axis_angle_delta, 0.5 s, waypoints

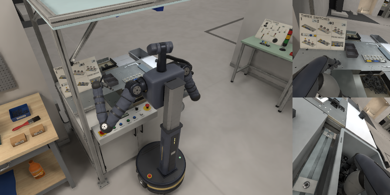R 411 -462 52, 0 1 -100, 98 -20 0, 15, tips 15 26 124, 15 69 125, 6 43 67, -10 40 59, -21 40 54. L 382 307 361, 9 -70 -71, -97 -21 9, 96, tips 15 12 123, 21 -106 124, 4 -106 125, -13 -107 122, -28 -104 102. Base. Camera -937 742 1350, 66 -41 -64, -54 -84 -2

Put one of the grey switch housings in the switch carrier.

right position: 0.9 1.1 9.9; rotation: -0.32 -0.95 0.05 4.3; gripper: 0.0; thumb: 0.2 2.1 -0.6; index: 0.3 -1.9 -0.5; middle: 0.0 0.1 -0.4; ring: 0.0 0.1 -0.3; little: 0.0 0.2 -0.3
left position: 0.0 0.0 0.0; thumb: 0.0 0.0 0.0
base: 0.0 0.0 0.0
